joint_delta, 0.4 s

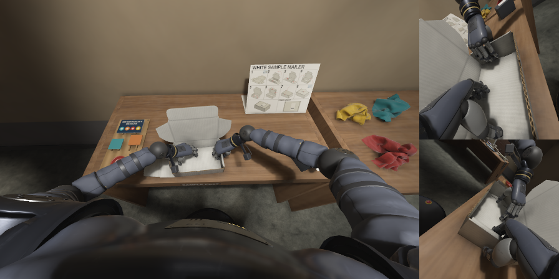R joints 55 23 -91 73 99 -46 -68, 454 -8 24, 0 1 -100, -22 97 1, 4, tips 17 39 122, 21 57 125, 4 59 123, -12 60 120, -28 60 109. L joints 9 44 -43 103 44 -43 -10, 419 170 16, 1 1 -100, -68 74 0, 78, tips 14 0 124, 21 -96 125, 4 -90 124, -12 -92 121, -27 -93 108. Torso joints 823. Base. Head 8 57. Camera 113 7 721, 54 8 -84, 14 -99 0

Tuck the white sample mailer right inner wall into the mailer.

R492488501475506497484496t502527486i499484493m500498499r500498499l501498499 L502493490472509504486484t501485501i500508501m500502501r500500500l500500500 T498 B500500500
